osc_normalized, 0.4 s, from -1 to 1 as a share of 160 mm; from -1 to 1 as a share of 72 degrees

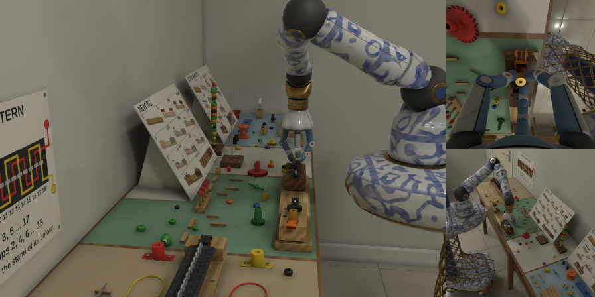R 354 -210 84, 0 -1 -100, -88 48 0, 14, tips 0 -14 146, 13 8 145, -9 13 146. Base. Camera 349 1173 503, 15 -95 -27, -99 -16 -1

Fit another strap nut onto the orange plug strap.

[-0.003, 0.003, 0.077, 0.001, 0.000, 0.227, 0.71, 0.000, -0.018, -0.001, 0.015, 0.001, 0.005, -0.019, -0.001, 0.007, 0.000, 0.000, 0.000]
